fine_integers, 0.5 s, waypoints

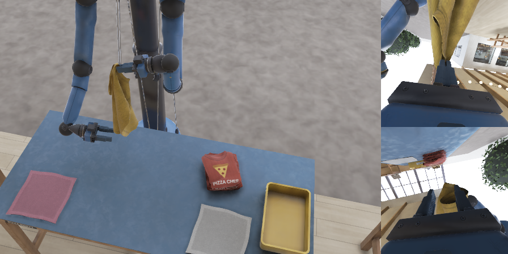R 493 -20 198, -16 98 -15, -99 -17 0, 47. L 466 85 643, 8 -96 -26, 100 9 0, 2. Base. Camera 1572 622 1691, -63 -13 -77, -22 98 1
49346,-2034,19790,-14482,12265,12499,4701,46587,8462,64276,13232,14468,-10197,238,0,0,0

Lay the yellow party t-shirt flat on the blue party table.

48830,1967,20423,-15272,11497,13334,4701,46557,8392,64951,13162,14432,-10265,72,-4,-16,-1
